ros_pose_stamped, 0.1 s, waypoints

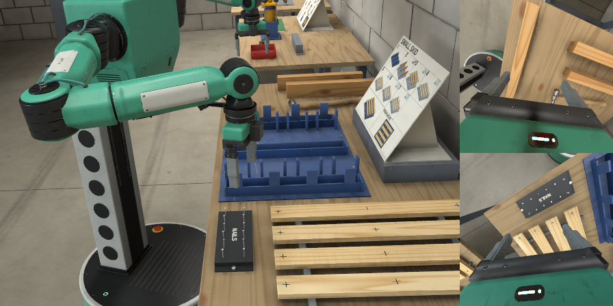R 555 -432 234, 0 0 -100, 0 100 0, 110. L 258 598 208, -1 2 -100, 89 45 0, 110. Base. Camera 875 -1326 749, -33 83 -45, 94 33 -6
right_pose: {position: {x: 0.5551, y: -0.4319, z: 0.2340}, orientation: {x: 0.000, y: -1.000, z: 0.000, w: 0.001}}
right_gripper: {position: 0.1100}
left_pose: {position: {x: 0.2576, y: 0.5976, z: 0.2076}, orientation: {x: -0.522, y: -0.853, z: -0.005, w: 0.011}}
left_gripper: {position: 0.1100}
base: {forward: 0.0000, left: 0.0000, turn_left: 0.000}

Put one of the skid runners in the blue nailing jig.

right_pose: {position: {x: 0.5556, y: -0.4327, z: 0.2337}, orientation: {x: 0.000, y: -1.000, z: 0.000, w: 0.001}}
left_pose: {position: {x: 0.2156, y: 0.6007, z: 0.1993}, orientation: {x: -0.565, y: -0.825, z: -0.004, w: 0.003}}
base: {forward: 0.0002, left: 0.0003, turn_left: 0.001}
